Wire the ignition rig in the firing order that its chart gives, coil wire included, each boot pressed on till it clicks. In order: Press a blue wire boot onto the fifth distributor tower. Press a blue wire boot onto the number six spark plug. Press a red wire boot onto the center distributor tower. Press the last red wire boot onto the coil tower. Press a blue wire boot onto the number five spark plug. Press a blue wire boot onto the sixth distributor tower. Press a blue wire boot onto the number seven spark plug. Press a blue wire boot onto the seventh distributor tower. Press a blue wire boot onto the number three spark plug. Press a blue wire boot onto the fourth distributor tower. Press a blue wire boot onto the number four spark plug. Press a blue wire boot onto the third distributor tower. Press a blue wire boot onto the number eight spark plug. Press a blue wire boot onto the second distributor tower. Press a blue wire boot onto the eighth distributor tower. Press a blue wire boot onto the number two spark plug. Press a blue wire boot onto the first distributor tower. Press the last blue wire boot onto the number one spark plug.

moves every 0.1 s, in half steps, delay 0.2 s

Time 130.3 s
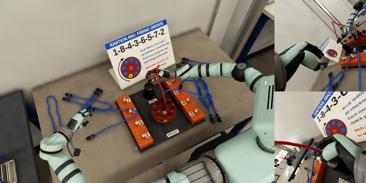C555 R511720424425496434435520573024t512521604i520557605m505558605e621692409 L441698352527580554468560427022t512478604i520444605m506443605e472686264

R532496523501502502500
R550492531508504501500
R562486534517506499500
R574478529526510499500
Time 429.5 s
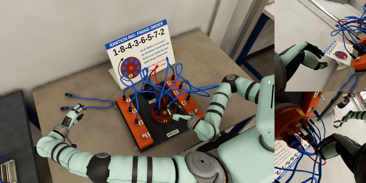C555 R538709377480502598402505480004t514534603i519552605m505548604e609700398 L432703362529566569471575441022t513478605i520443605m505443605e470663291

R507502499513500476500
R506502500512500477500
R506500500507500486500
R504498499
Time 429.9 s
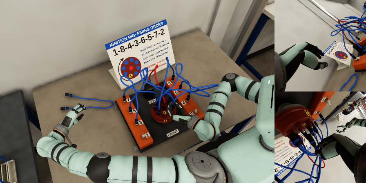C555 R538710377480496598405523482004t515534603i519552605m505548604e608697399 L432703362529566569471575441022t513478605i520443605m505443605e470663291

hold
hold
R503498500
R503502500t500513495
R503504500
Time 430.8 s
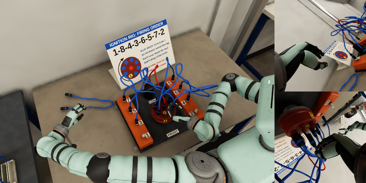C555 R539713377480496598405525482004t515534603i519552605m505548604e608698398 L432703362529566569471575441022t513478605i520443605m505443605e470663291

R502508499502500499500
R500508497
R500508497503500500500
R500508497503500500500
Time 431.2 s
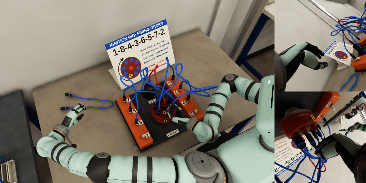C555 R538715377480495598405526482004t515534603i519552605m505548604e608699398 L432703362529566569471575441022t513478605i520443605m505443605e470663291

R500508497
R502510499
R502512499
R502510499
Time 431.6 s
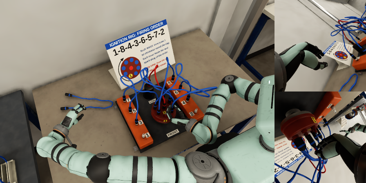C555 R538717376480494598405526482004t514534603i519552605m505548604e608700397 L432703362529566569471575441022t513478605i520443605m505443605e470663291

R503512497
R504514499
R503514500e496496498
R500516500
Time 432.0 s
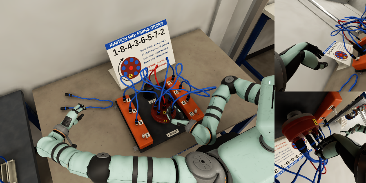C555 R538719376480493598405526483004t514533603i518551605m505548604e608700397 L432703362529566569471575441022t513478605i520443605m505443605e470663291

R502516499
R503516497m500495498
hold
R503510500t505516494i500492498 L503496500
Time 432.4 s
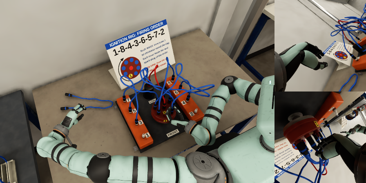C555 R538721376480493598405525483004t510532604i518550605m505547604e607700396 L432703362529566569471575441022t513478605i520443605m505443605e470663291

R503508500499500498500m500495498
hold
Rt506518494
hold
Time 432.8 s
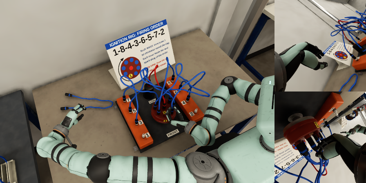C555 R538721376480493598405525483004t508531604i519548605m505546604e607700396 L432703362529566569471575441022t513478605i520443605m505443605e470663291

Ri500492497m499495498
hold
hold
Rt507519493m500494497
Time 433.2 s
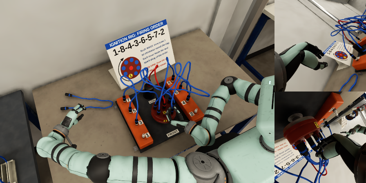C555 R537721376480493598405525483004t508531604i519548605m505546604e607700396 L432703362529566569471575441022t513478605i520443605m505443605e470663291

hold
R506504500t506516495i499494498m500496498
R504498499t505507498i500497499m500499500
Rt505495500i500506500m500508501
Rt505492500i500508500m500511501
Rt506492500i500509500m500511501
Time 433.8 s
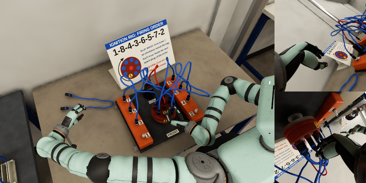C555 R538721376480493598405525483005t508530604i520549605m505546604e607701396 L432703362529566569471575441022t513478605i520443605m505443605e470663291

Rt503494500m500505501
Rt500498500i500501500
R503496497
R507496484
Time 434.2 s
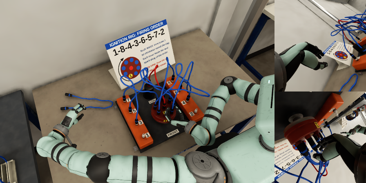C555 R538721376480494598405526483024t514521604i520558605m505557605e607701396 L432703363529566569471575441022t513478605i520443605m505443605e470662291

R511496467
R518500462497494497500
R526504468494486492500
R533506483490480488500e512472527
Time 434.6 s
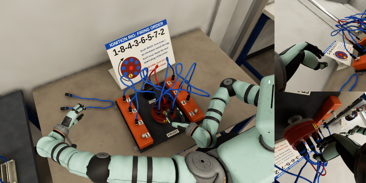C555 R539721372480494598405526482023t513522604i520557605m505557606e607705394 L432703362529566569471575441022t513478605i520443605m505443605e470662291

R534508497487476485500e516444544
R535508507485472482500
R536508512485472482500
R537506516487472482500
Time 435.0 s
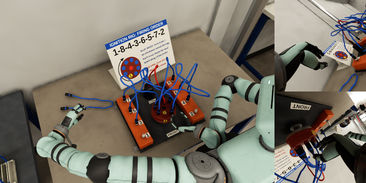C555 R545724369464505593413533464023t513522604i520557605m505557606e611695402 L432703362529566569471575441022t513478605i520443605m505443605e470663291

R537504516487472482500
R538504518486470480500
R538504520486470480500
R538502520487470482500e558404522
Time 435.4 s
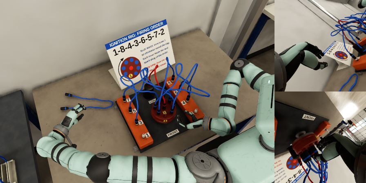C555 R552726371446520582428540443023t513522604i520557605m505557606e620676411 L432703362529566569471575441022t513478605i520443605m505443605e470663291

R539502522489468483500e564412514
R539502525489468483500e570420509
R540500526489468483500
R542500528490468482500
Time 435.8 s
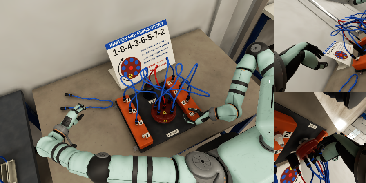C555 R561728376431536562452542423022t513522604i520557605m505557606e635658415 L432703362529566569471575441022t513478605i520443605m505443605e470663291

R541500531491466484500
R541498533491466486500
R544498536491466489500
R547500544492464491500
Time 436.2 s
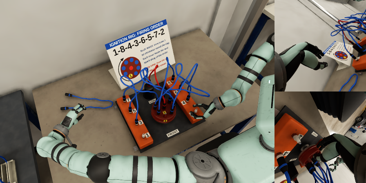C555 R568729381423547544475541412022t513522604i520557605m505557606e651647414 L432703362529566569471575441022t513478605i520443605m505443605e470663291

R549502553491464492500
R550502563490466498500
R552506574490468503500
R549512584488472510500
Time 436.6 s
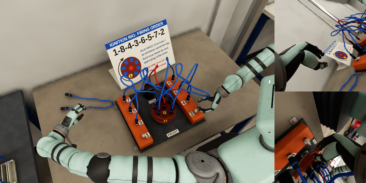C555 R579730392417554516504534406022t513522604i520557605m505557606e669651413 L432703362529566569471575441022t513478605i520443605m505443605e470663291

R543516589486480517500
R531522586484488521500
R517524577484494521500
R504524564485500520500
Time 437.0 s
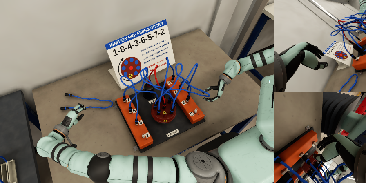C555 R587733407411546498516527405022t513522604i520557605m505557606e678664412 L432703362529566569471575441022t513478605i520443605m505443605e470663291

R493524550485504520500e474556509
R484520531487506516500e466542510
R479514515492506509500e474532506
R484508503497504505500
